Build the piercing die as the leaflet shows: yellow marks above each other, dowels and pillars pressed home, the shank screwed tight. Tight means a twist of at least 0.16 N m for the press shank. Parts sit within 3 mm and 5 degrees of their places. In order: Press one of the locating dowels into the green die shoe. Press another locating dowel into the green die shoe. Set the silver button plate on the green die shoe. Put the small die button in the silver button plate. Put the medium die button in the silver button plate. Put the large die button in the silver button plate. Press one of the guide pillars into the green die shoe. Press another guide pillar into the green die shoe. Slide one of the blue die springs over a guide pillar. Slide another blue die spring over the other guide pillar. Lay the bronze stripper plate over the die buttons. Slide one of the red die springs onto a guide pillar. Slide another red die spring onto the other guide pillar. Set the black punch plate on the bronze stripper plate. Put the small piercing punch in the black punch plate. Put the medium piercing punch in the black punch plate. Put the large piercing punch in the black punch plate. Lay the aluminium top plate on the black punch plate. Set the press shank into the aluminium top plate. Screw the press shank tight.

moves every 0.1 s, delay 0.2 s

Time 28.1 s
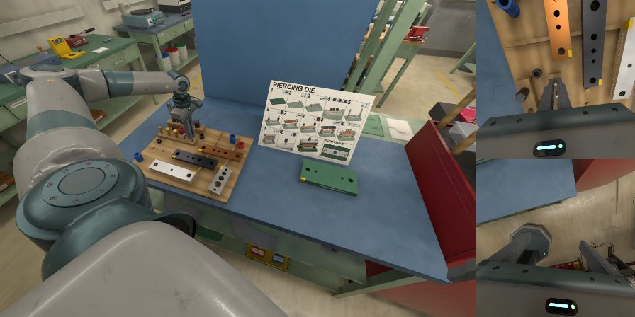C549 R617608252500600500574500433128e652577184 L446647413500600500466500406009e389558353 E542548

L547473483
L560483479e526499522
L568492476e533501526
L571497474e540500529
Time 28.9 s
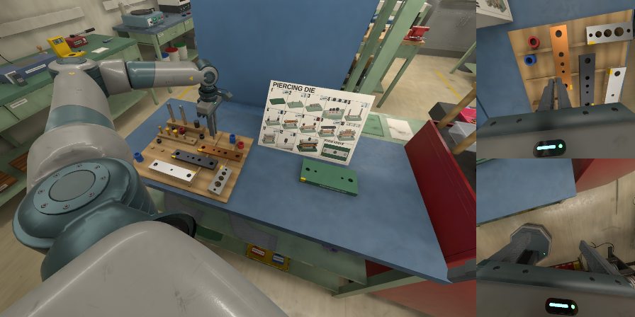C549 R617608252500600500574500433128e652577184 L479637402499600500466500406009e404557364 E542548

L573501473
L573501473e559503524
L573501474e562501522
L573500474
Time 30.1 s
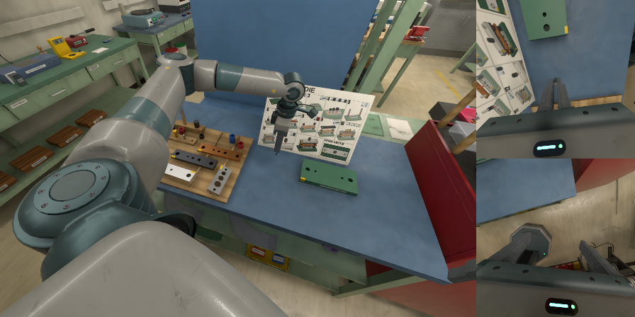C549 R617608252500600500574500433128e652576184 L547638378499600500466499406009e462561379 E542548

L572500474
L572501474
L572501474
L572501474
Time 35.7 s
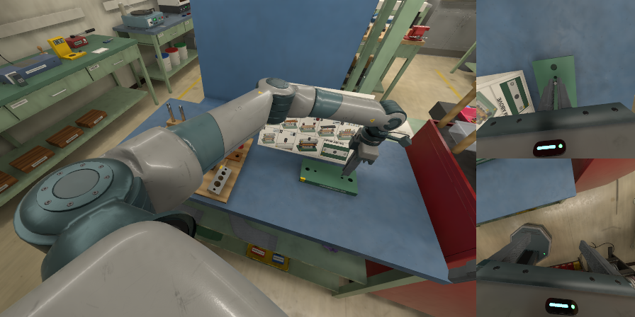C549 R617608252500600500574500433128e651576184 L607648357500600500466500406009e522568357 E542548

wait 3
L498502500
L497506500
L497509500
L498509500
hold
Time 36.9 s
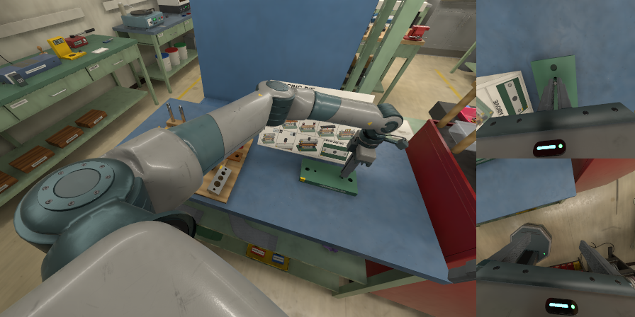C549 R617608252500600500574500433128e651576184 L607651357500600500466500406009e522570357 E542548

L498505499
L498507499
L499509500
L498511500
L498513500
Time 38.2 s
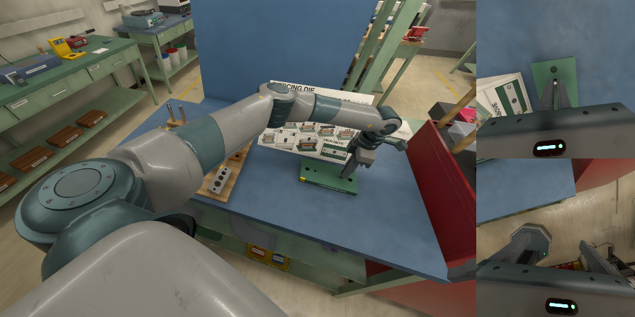C548 R617608252500600500574500433128e651577185 L608653358501600500466500406009e523571357 E542548

hold
hold
hold
L496496501
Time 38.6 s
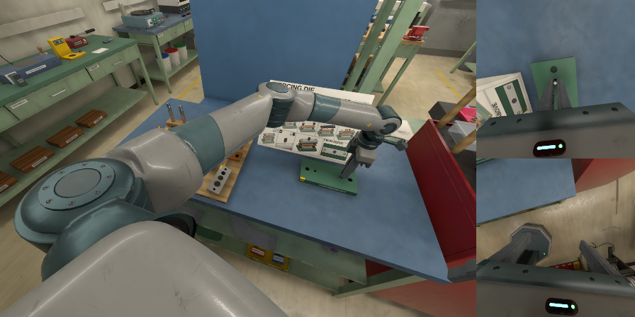C549 R617608252500600500574500433128e651576184 L607652357501600500466500406009e522571357 E542548

L496491500
L496486500
L498484499
hold
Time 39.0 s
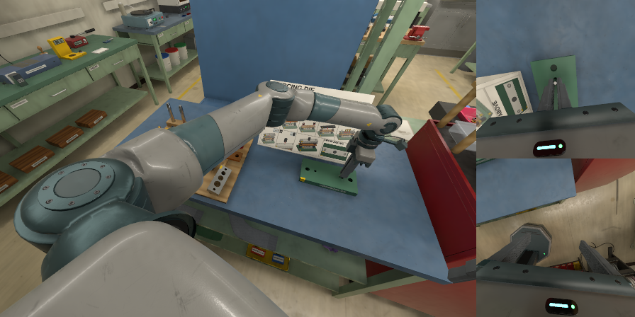C549 R617608252500600500574500433128e651576184 L607650357500600500466500406009e522570357 E542548

L499493500
hold
hold
hold
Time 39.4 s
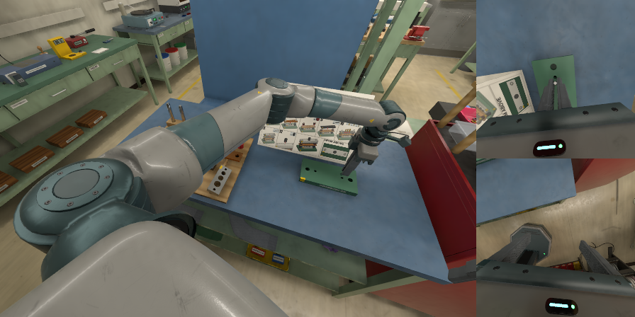C549 R617608252500600500574500433128e651576184 L607648357500600500466500406009e522568357 E542548

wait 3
L498502500
L498505500
L498508500
L498509500
hold
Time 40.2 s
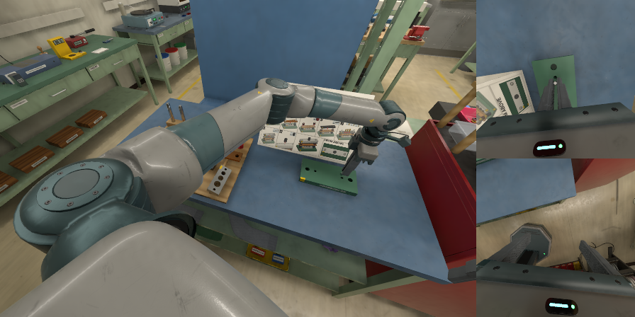C549 R617608252500600500574500433128e651576184 L607649357500600500466500406009e522569357 E542548

hold
hold
hold
L499502499
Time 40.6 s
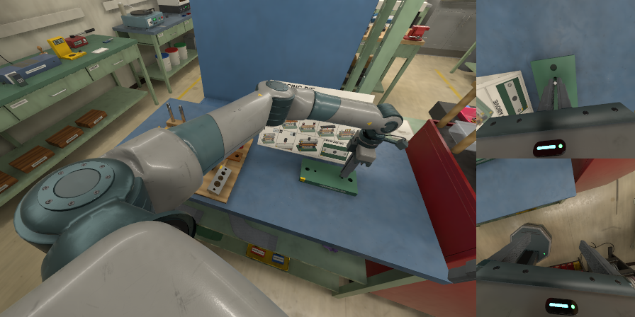C549 R617608252500600500574500433128e651576184 L606651357500600500466500406009e522570357 E542548

L499504500
L499507500
L498508500
L498509499
L498511499
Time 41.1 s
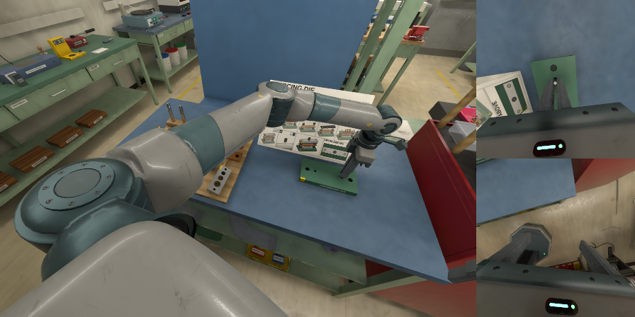C549 R617608252500600500574500433128e651576184 L607652358500600500466500406009e522571357 E542548

hold
hold
hold
hold
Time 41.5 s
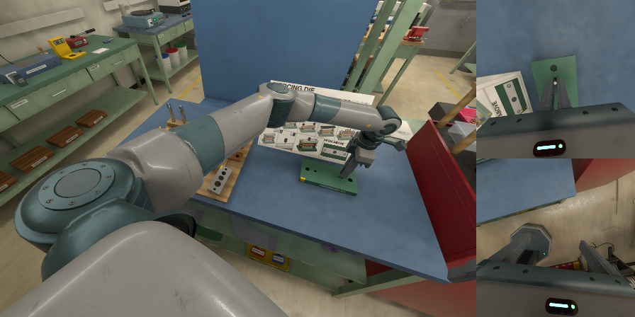C548 R617608252500600500574500433128e652577185 L607653358500600501466501406009e523571357 E542548

L497507500
L497504500
L497502500
L497501500
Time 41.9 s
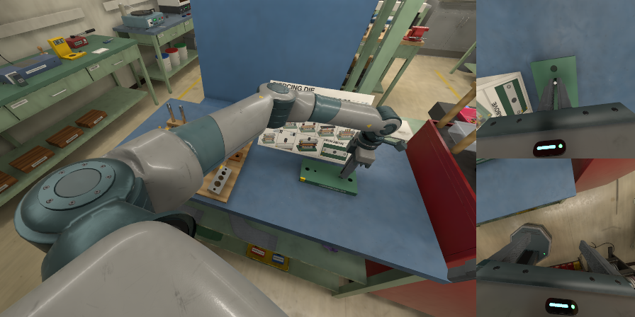C548 R617608252500600500574500433128e652577185 L607653358500600500466500406009e523571357 E542548

hold
hold
L497497499
L498494499
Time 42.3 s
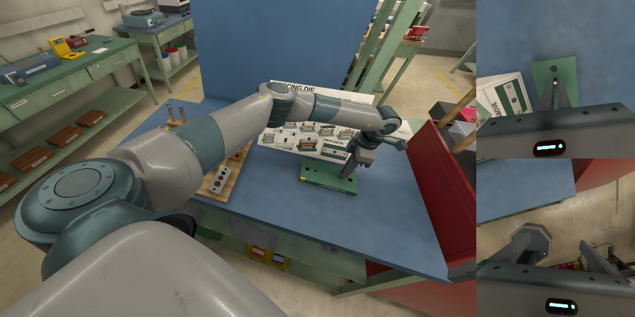C549 R617608252500600500574500433128e651576184 L607653358500600500466500406009e522571357 E542548

L499491499499500497500
L500490500497500493500
L499492500496500488500
L499495500494500484500
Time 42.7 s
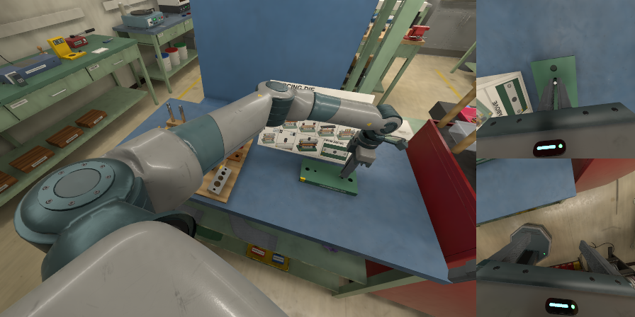C549 R617608252500600500574500433128e651576184 L607651357502600499466500406009e520570358 E542548

L500498499493500481500
L500499499492500480500
L501499499493500480500
L500499499493500482500
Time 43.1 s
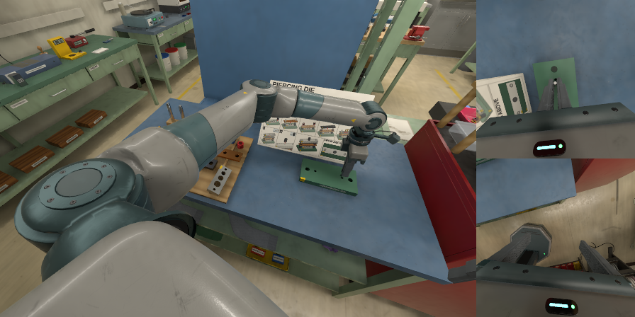C549 R617608252500600500574500433128e651576184 L607650357520598493466500406009e509573365 E542548

L500499499495500485500
L499499499496500489500
hold
hold
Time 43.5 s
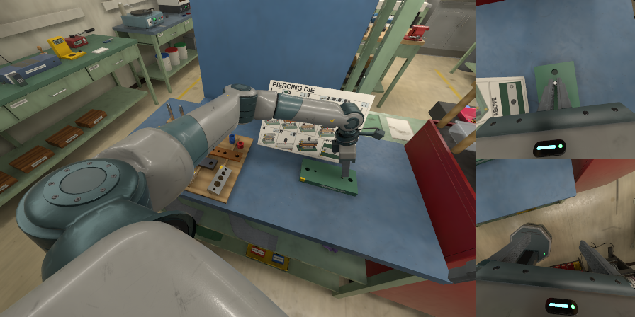C549 R617608252500600500574500433128e651576184 L608650357536592487466500406009e498578369 E542548

hold
L499499500
hold
hold
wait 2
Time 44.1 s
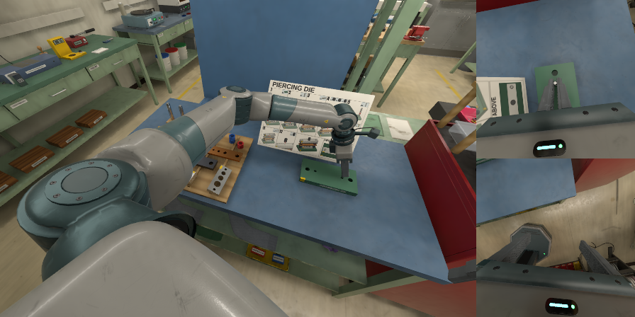C549 R617608252500600500574500433128e651576184 L608650357538591486466500406009e497579369 E542548

hold
L499500499500500499500
L499502499499500498500
L499504500
L499505500
L499505500
L499506500
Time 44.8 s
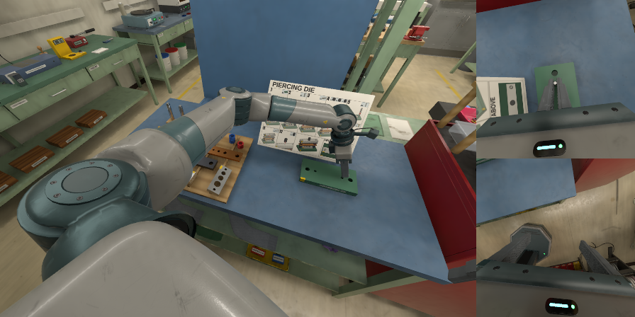C549 R617608252500600500574500433128e651576184 L608651357540591485466500406009e496580369 E542548

hold
hold
hold
hold
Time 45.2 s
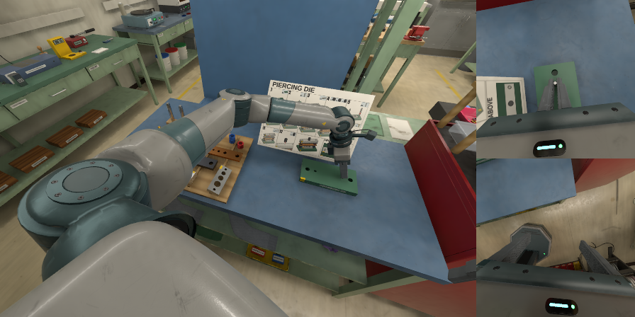C549 R617608252500600500574500433128e651576184 L608653357540591485466500406009e496581369 E542548

L499501499
L499503500
L499505500
hold
L499504500
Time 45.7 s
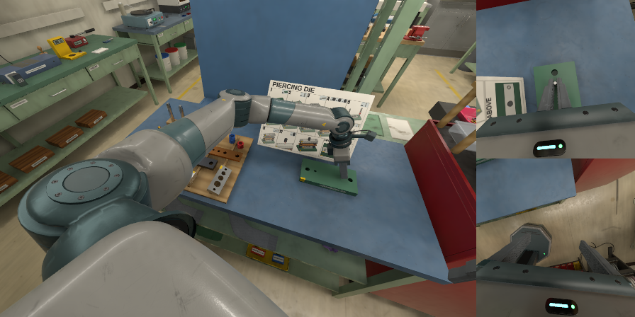C549 R617608252500600500574500433128e651576184 L608654357540591485466500406009e496582369 E542548

hold
hold
hold
hold
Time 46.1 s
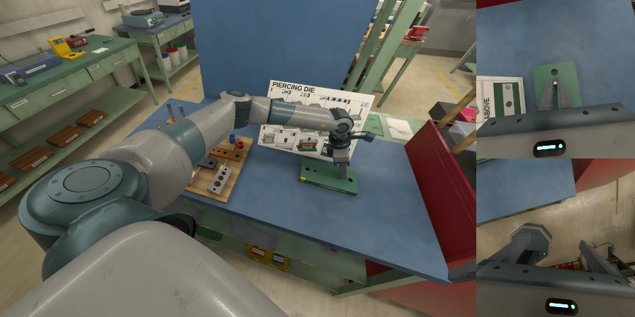C549 R617608252500600500574500433128e651576184 L608655357540590485466500406009e496582368 E542548

L499500500500500500515
hold
L499499499
hold
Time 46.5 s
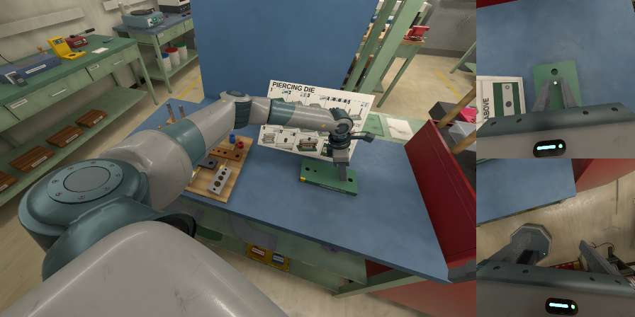C549 R617608252500600500574500433128e651576184 L608655357540591485466499406024e496582368 E542548

hold
hold
hold
L498498500502500504500
L498497500504500509500
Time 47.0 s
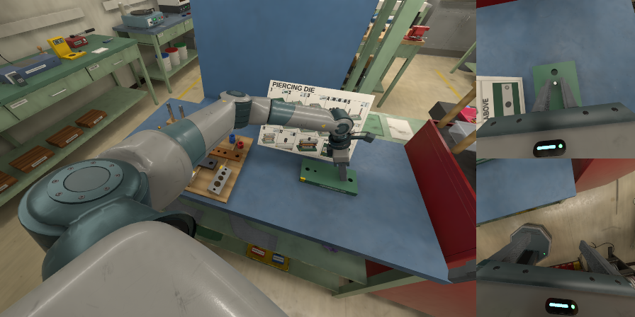C549 R617608252500600500574500433128e651576184 L608655357540591485466500406024e496582368 E542548

L498496500506500515500
L498496499507500519500
L498496500508500522500
L497497500508500523500
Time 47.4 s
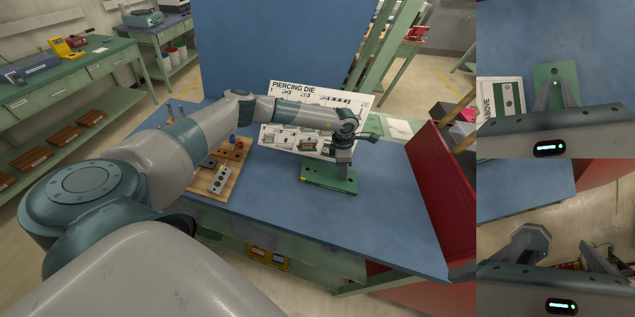C549 R617608252500600500574500433128e651576184 L608655357531594489466500406024e504578366 E542548

L497497500508500521500
L497498500507500518500
L497498500505500512500
hold
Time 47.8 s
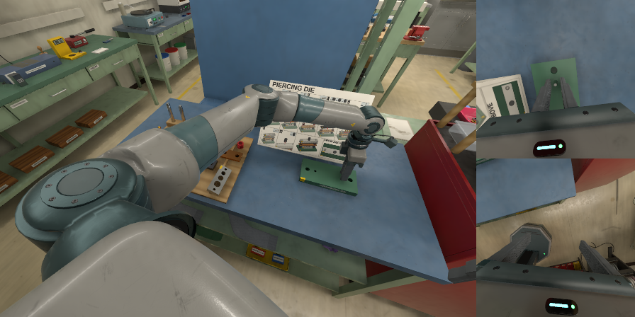C549 R617608252500600500574500433128e651576184 L607654357508600496466499406024e518573359 E542548

hold
hold
hold
hold
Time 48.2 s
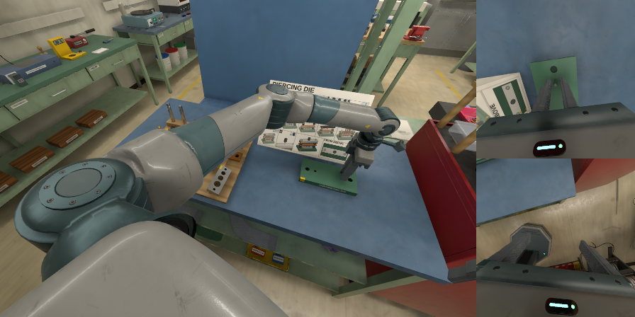C549 R617608252500600500574500433128e651576184 L607654357500600500466500406024e522572356 E542548

hold
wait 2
L499499500500500500476
hold
hold
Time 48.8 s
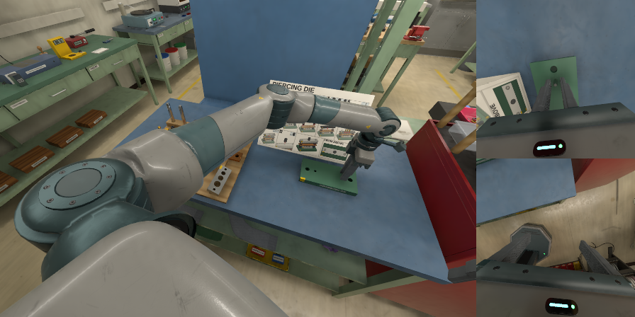C549 R617608252500600500574500433128e651576184 L607654357500600500466500406024e522572356 E542548

hold
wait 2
L499502500
L499504500
L499507500
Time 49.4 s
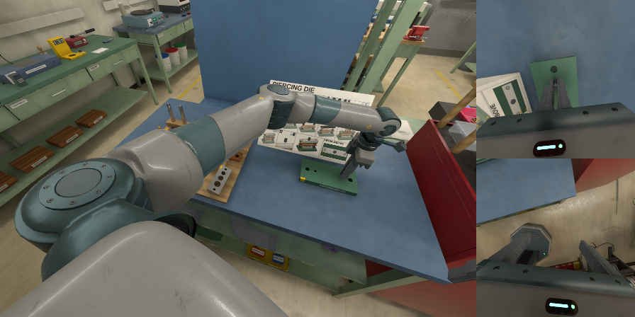C549 R617608252500600500574500433128e651576184 L607654357500600500466500406009e523572356 E542548

L499509500
L498510500
L498510500
hold
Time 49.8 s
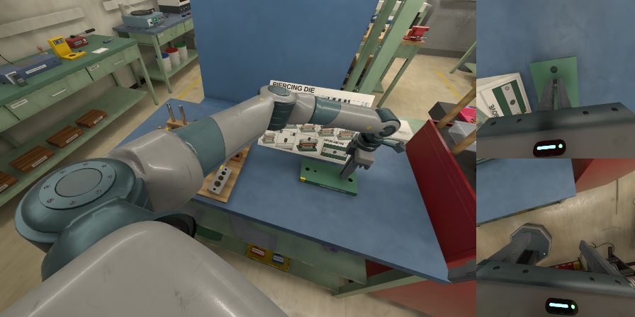C549 R617608252500600500574500433128e652577184 L608655358500600500466500406009e523573356 E542548

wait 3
L499502500
L499499500
L499498500
L499497500
hold
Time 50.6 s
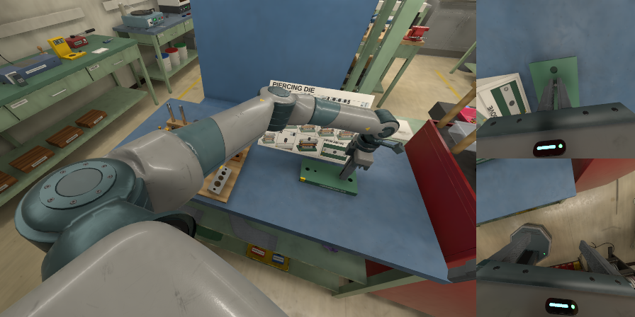C549 R617608252500600500574500433128e651576184 L607656358500600500466500406009e523573356 E542548

hold
L499497500500500500515
hold
L498498499
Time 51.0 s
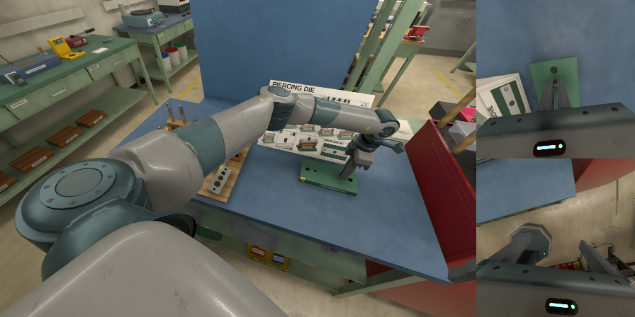C549 R617608252500600500574500433128e651576184 L607655357500600500466500406024e523573355 E542548

hold
hold
hold
L498492500
L498483500
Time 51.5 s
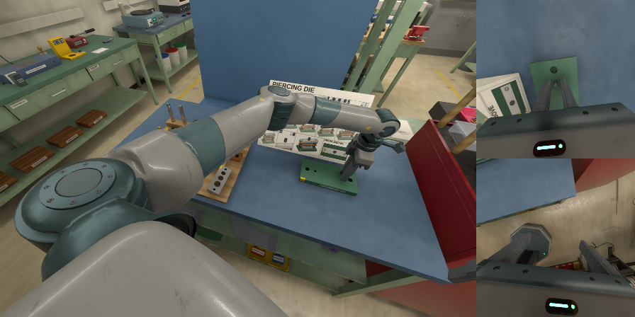C549 R617608252500600500574500433128e651576184 L607655357499600500466499406024e523573355 E542548

L494470501
L488461503
L473461508
L458466514
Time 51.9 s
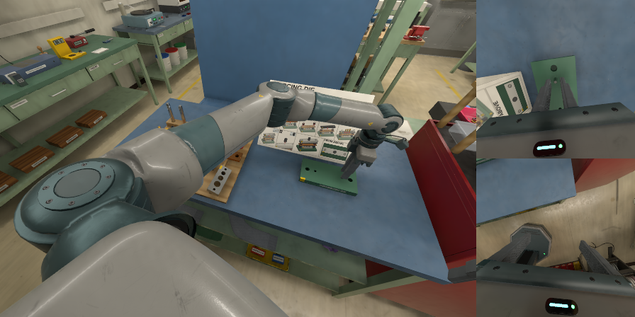C549 R617608252500600500574500433128e651576184 L606648358500600500466500406024e521569357 E542548

L442477519500500500500
L432486523e437488534
L425493524
L423496524
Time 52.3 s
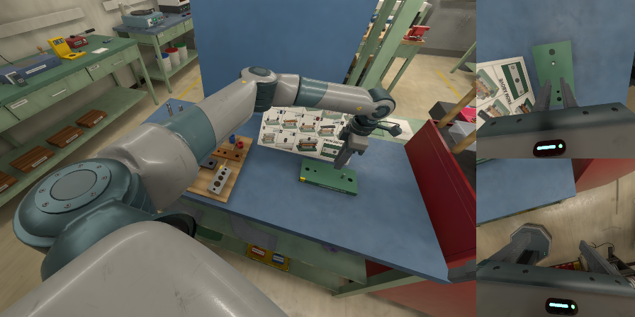C549 R617608252500600500574500433128e651576184 L592640363500600501466501406024e506563367 E542548

L422498524
L422498525
L422499525
L422499525
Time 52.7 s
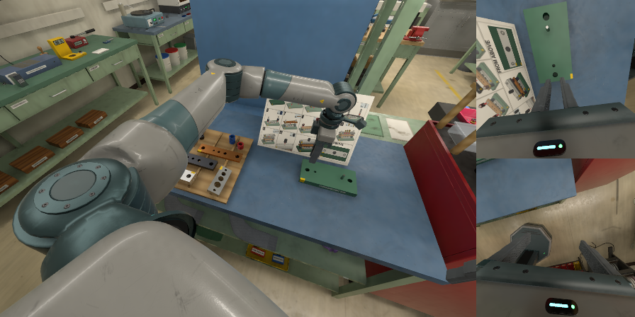C549 R617609252500600500574500433128e651577183 L569640371500600501466501406024e484562376 E542548

L422499525
L422498525
L422498525
L423498525
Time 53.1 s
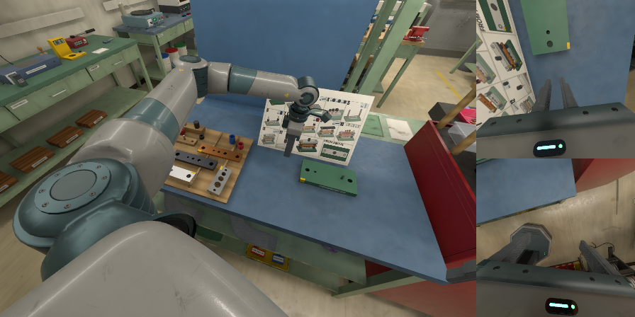C549 R617609252500600500574500433128e651577183 L546640379500600500466501406024e460562379 E542548

L423498524e430494492
L423498524
L423498524
L423497525
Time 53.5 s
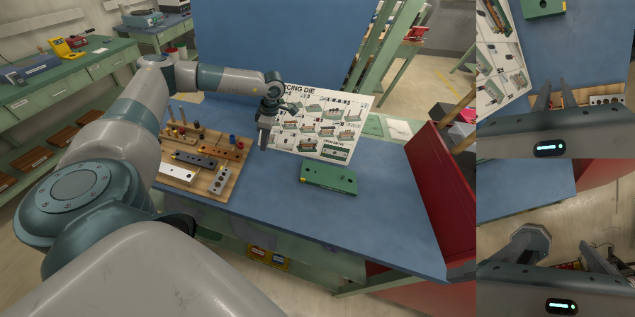C549 R617608252500600500574500433128e652577183 L522639387500600500466500406024e438560377 E542548

L424497525
L424497525
L424498524
L423498524
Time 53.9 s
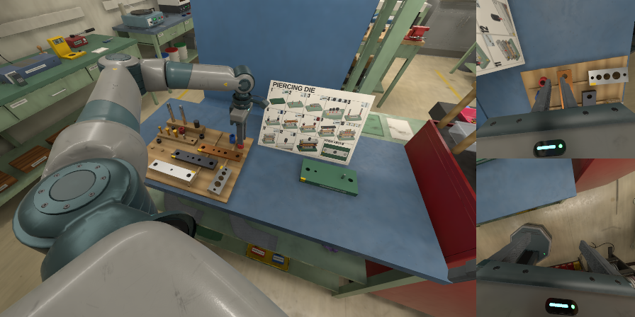C549 R617608252500600500574500433128e652577184 L499638395500600500466500406024e418559371 E542548

L423498524
L423498524
L424497524
L424497524
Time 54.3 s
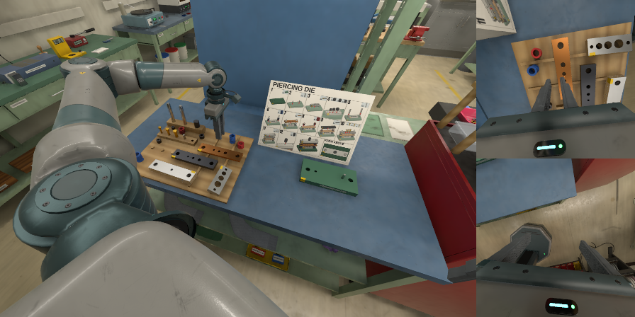C549 R617608252500600500574500433128e652577184 L476638403500600500466500406024e401558362 E542548

L426497524
L428499523
L435501520
L444505517
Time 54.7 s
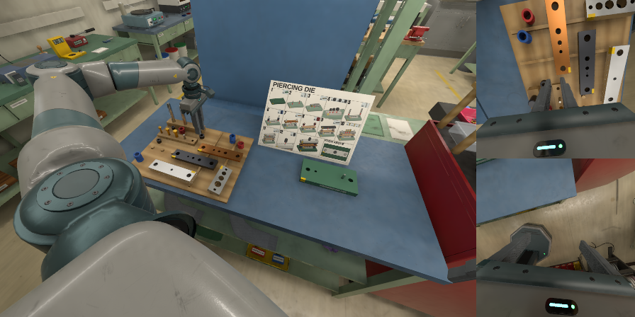C549 R617608252500600500574500433128e652577184 L453637411500600500466500406024e390557354 E542548

L457512513
L469518509
L481519505
L489516502
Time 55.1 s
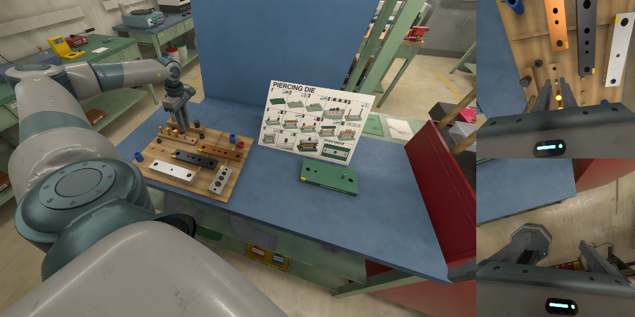C549 R617608252500600500574500433128e652577184 L438641416500600499466500406024e386556351 E542548

L496510500
hold
L500501499
hold
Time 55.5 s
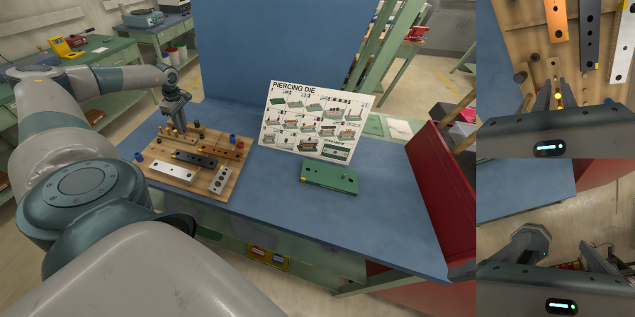C549 R617608252500600500574500433128e652577184 L435645417500600500466500406024e386557350 E542548

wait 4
L501498498
hold
L501498498
L501498498
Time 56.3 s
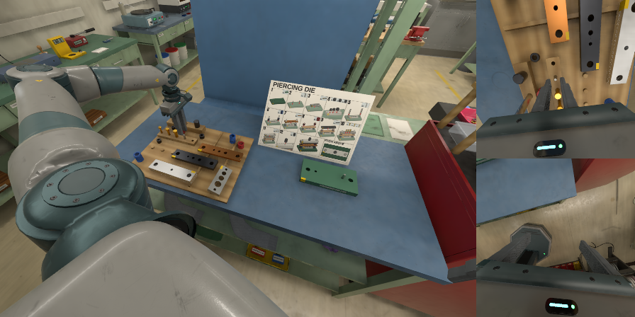C549 R617608252500600500574500433128e652577184 L435645417500600500466500406024e386557350 E542548

hold
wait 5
L500503499
L500508499
L500516499
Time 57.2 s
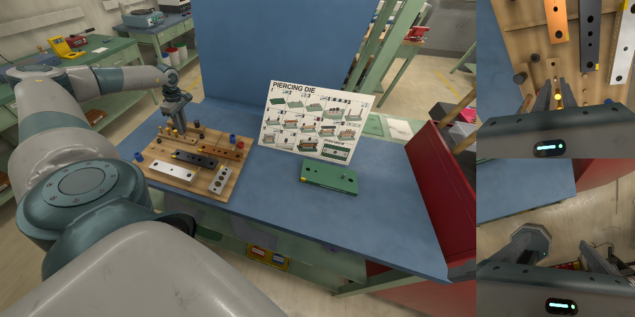C549 R617608252500600500574500433128e652577184 L435645417500600500466500406024e386557350 E542548

L500520499
L500519499
L500514499
L500509499
